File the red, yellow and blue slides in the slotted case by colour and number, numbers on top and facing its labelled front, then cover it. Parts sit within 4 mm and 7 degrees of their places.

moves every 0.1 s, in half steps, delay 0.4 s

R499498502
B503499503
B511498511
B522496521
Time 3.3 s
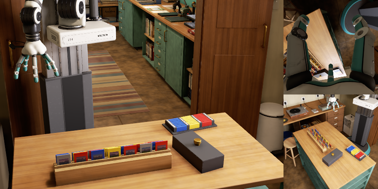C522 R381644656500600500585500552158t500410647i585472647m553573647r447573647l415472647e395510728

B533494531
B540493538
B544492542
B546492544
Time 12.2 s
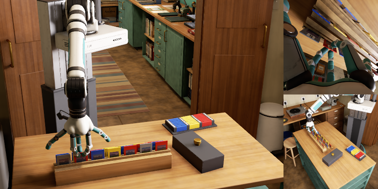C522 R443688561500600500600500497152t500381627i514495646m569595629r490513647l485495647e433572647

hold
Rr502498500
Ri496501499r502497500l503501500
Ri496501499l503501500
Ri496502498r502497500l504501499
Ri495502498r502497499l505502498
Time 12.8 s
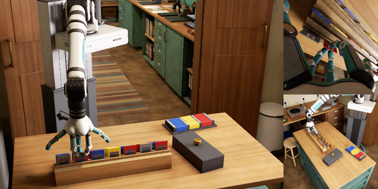C522 R443688561500600500600500497151t500381627i512496647m569595629r491512647l486496647e433572647

Ri495502498r502496498l505502497
Ri495501498r503495498l505502497
Ri494502496l506502497
Rr503495498
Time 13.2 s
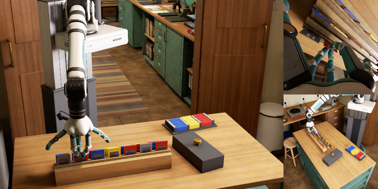C522 R443688561500600500600500497149t500381627i508497645m569595629r494510647l489496647e433572647

Rr503494496l506503496
Rl506504496
R501492503r502493496
R501486503
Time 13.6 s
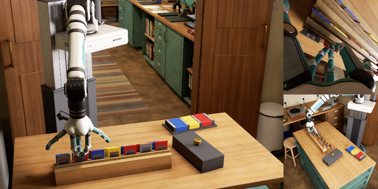C522 R443688561500600500600500497148t500381627i507498645m569595629r495509647l491496647e433572647

R502474505
R506464510
R527462527
R552468544498498499500
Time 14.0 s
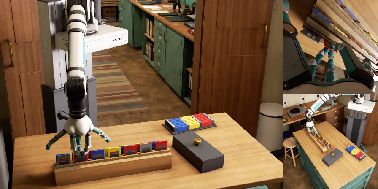C522 R443687560500600500600500497148t500381627i508497645m569595629r495508647l491496646e433572647

R574480562
R587490576498498499500
R592496580498498499500
R592496580498498499500
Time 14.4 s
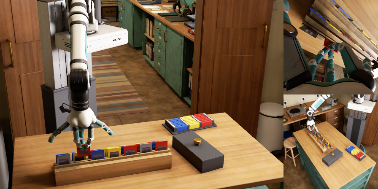C522 R449680566500600499600500498148t500381627i507498645m569595629r495508647l491496646e436561651

R592498580498496499500
R593498581496496498500
R593498581
R592496580499498497500
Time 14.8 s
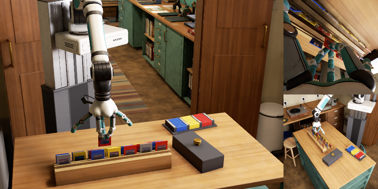C522 R466679580501600498600499499148t500381627i507498645m569595629r495508647l491496646e443552656

R591498578499496497500
R591498578
R592498580498498499500
R592498580496498498500
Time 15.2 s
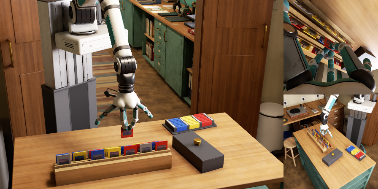C522 R487679598501600495600499501148t500381627i507498645m569595629r495508647l491496646e454544665

R592498580497498496500
R591498578499498497500
R591498578498496499500
R591498578498496499500
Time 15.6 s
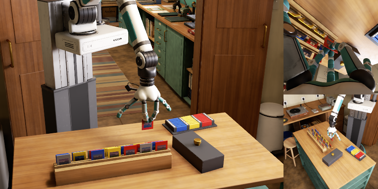C522 R507679616502600493600498503148t500381627i507498645m569595629r495508647l491496646e465540673

R591498578497498496500
R591498578497498496500
R590498579498498499500
R590500579498498499500
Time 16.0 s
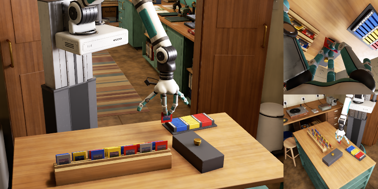C522 R528679634503600491600498505148t500381627i507498645m569595629r495508647l491496646e476539683

R591502578499496497500
R589506577499496497500
R585522572496498498500
R577542566
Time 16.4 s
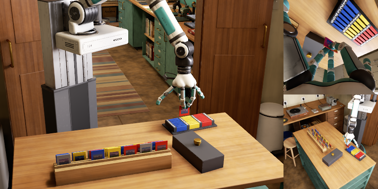C522 R549679651504599489600497507148t500381627i507498645m569595629r495508647l491496646e486541693

R552554547499498497500
R526554524
R509538509
R499520502
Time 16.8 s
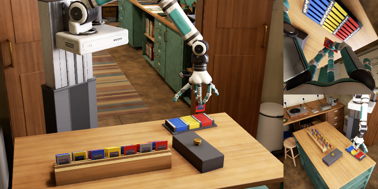C522 R569683668505599487600497509148t500381627i507498645m569595629r495508647l491496646e496548703

hold
R496500500
hold
hold
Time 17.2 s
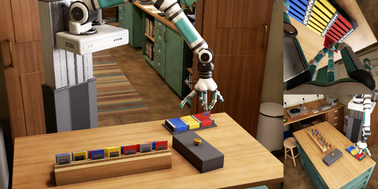C522 R575693673505599487599496510148t500381627i507498645m569595629r495508647l491496646e502559706

hold
hold
R495496497
hold
R496498498
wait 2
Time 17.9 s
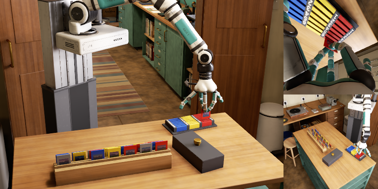C522 R575694673506599487599496510148t500381627i507498645m569595629r495508647l491496646e502560706

R498502499501498498500
R496508498
R496512500
R497512501501500498500
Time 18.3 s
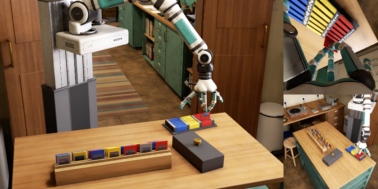C522 R574694673506599487599495510148t500381627i507498645m569595629r495508647l491496646e502560705

R498512499
R498512499r502493497
R498512499
R498512499
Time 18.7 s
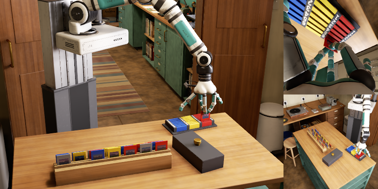C522 R574696673506599488599495510148t500381627i507498645m569595629r495508647l491496646e502561705

R497510496
R496510498
R497508501
R497502501
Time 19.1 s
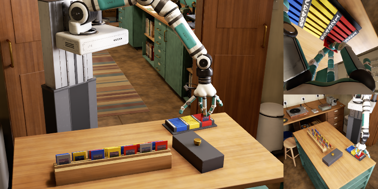C522 R574700672507599488599494510148t500381627i507497645m569595629r495508647l491496646e503564704

hold
Rl504503498
Ri503499500r497502500l497501500
Rr498502500l497500500
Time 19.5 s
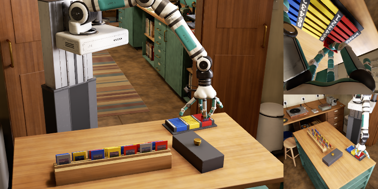C522 R575702672507599488599494510148t500381627i507498645m569595629r494508647l491496647e504566704

Rr498502500l497500500
Ri503499500r498502500l497499500
Ri504499501r498502500l497499500
Ri504499502r498503500
Rr499502500
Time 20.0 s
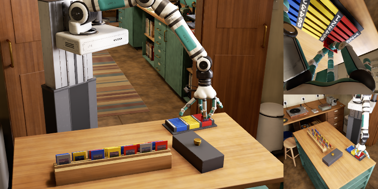C522 R575702672507599488599494510150t500381627i509497645m569595629r492510647l488496647e504566704

hold
hold
hold
R497490501
R494480499
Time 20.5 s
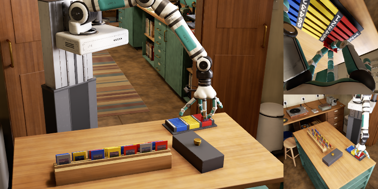C522 R575702672507599488599494510152t500381627i514496646m569595629r490513647l485495647e504566704

R479460489
R462440474
R434432453502502501500
R409438436504502502500
R398456428504502502500
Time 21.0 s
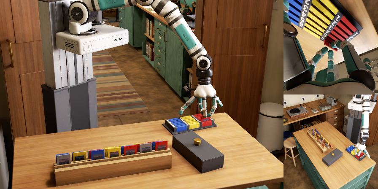C522 R573697671507599488599494510152t500381627i514496646m569595629r490513647l485495647e502561704

R396476427504504502500
R396490427
R396496427503502504500
R396498427503504504500
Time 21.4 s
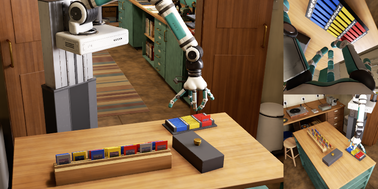C522 R555685658507599490599494509152t500381627i514496646m569595629r490513647l485495647e491546697

R396498427
R396496427502502501500
R396498427504502502500
R396500427503504504500
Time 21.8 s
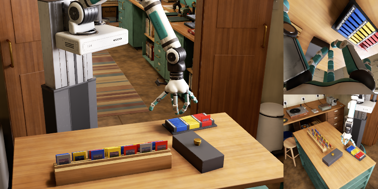C522 R533684642505600492600496506152t500381627i514496646m569595629r490513647l485495647e481541687

R396498427
R396498427502502501500
R396498427504504502500
R396498427
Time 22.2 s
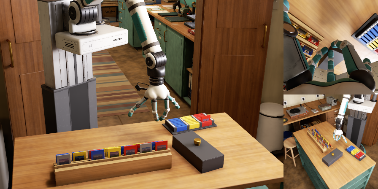C522 R513684627504600494600496505152t500381627i514496646m569595629r490513647l485495647e472540679

R398498428501502503500
R397498430501504503500
R398498428501504503500
R398498428503502504500
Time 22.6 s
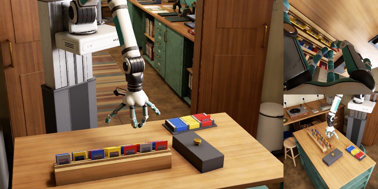C522 R490684610503600496600497502152t500381627i514496646m569595629r490513647l485495647e460541670

R398498428503502504500
R397500430502504501500
R400502431502504501500
R415514441
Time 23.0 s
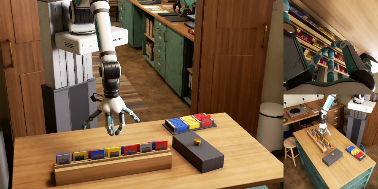C522 R468684594502600498600498500152t500381627i514496646m569595629r490513647l485495647e448544661

R435528456
R463540477499500502500
R488542494
R499532502
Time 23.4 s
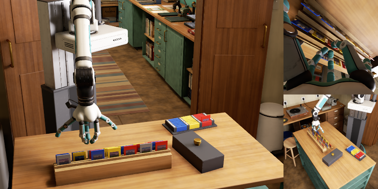C522 R444685576501600500600499498152t500381627i514496646m569595629r490513647l485495647e434556652

R501516503
R501504503
hold
hold
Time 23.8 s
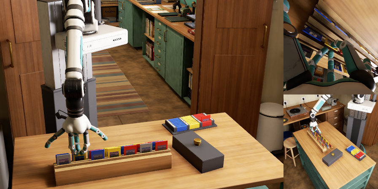C522 R439693572500600500600500498152t500381627i514496646m569595629r490513647l485495647e431563649

hold
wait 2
R503498504
hold
hold
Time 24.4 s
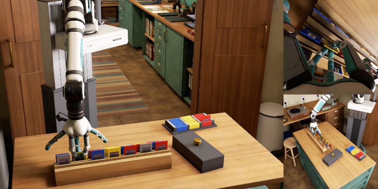C522 R439695572500600500600500498152t500381627i514496646m569595629r490513647l485495647e431565649

R500496504
hold
Ri497501500r502498500l503501500
hold
Rr502498500
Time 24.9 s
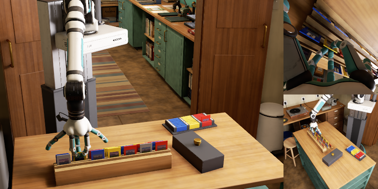C522 R439695573500600500600500498152t500381627i514496646m569595629r490513647l485495647e432565649

Ri496501499r502497500l503501500
Ri495501498l503501500
Ri495501498r502496499l504501499
Ri495502498r503496498l505502498
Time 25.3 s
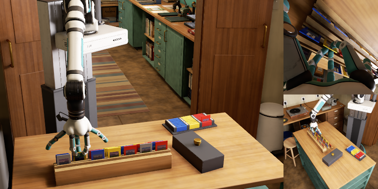C522 R439695573500600500600500498151t500381627i512496647m569595629r492512647l487496647e432564649

Ri495502497r503495497l505502497
Ri494503496r503495497l505502497
Rl506502497
Rr503495497l506503497
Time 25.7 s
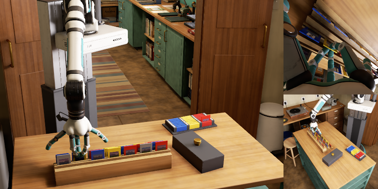C522 R439695573500600500600500498149t500381627i508497645m569595629r493510648l489496647e432564649

Ri494502496r503494497
Rr502493496l506504496
hold
R501494503
R501486503
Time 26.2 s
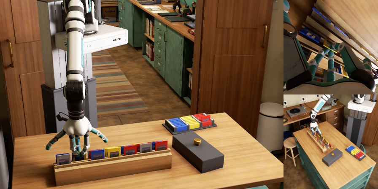C522 R439695573500600500600500498149t500381627i507498645m569595629r494509647l491497647e432564649

R504470505
R509456509
R533454528r502496498
R561460549498498499500
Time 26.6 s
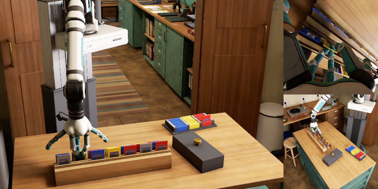C522 R439694573500600500600500498148t500381627i507498645m569595629r494509647l491497646e432564649

R584474565
R594488575498498499500
R599496579496496498500
R599498579496496498500
